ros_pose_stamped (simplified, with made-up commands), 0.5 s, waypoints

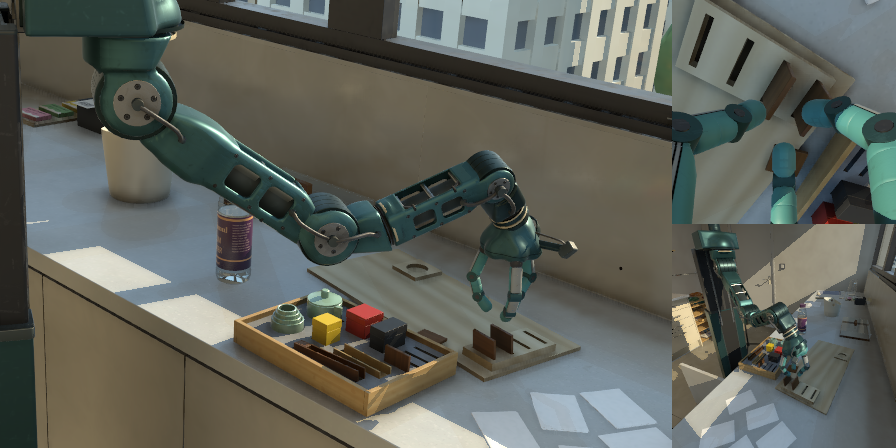R 675 -22 970, 0 0 -100, -96 -29 0, 32, tips 0 -24 153, 21 12 152, -21 12 152. Base. Camera -145 -1353 1663, 34 87 -35, 94 -34 7
pose: {position: {x: 0.6754, y: -0.0218, z: 0.9704}, orientation: {x: 0.803, y: -0.596, z: -0.002, w: 0.001}}
gripper: {position: 0.0315}
thumb: {thumb_x: 0.0000, thumb_y: -0.0240, thumb_z: 0.1527}
index: {index_x: 0.0209, index_y: 0.0120, index_z: 0.1524}
middle: {middle_x: -0.0208, middle_y: 0.0120, middle_z: 0.1523}
base: {forward: 0.0000, left: 0.0000, turn_left: 0.000}

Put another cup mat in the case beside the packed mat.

pose: {position: {x: 0.6832, y: -0.0210, z: 0.9697}, orientation: {x: 0.799, y: -0.602, z: 0.003, w: 0.002}}
gripper: {position: 0.0316}
thumb: {thumb_x: 0.0000, thumb_y: -0.0241, thumb_z: 0.1526}
index: {index_x: 0.0208, index_y: 0.0121, index_z: 0.1523}
middle: {middle_x: -0.0208, middle_y: 0.0121, middle_z: 0.1523}
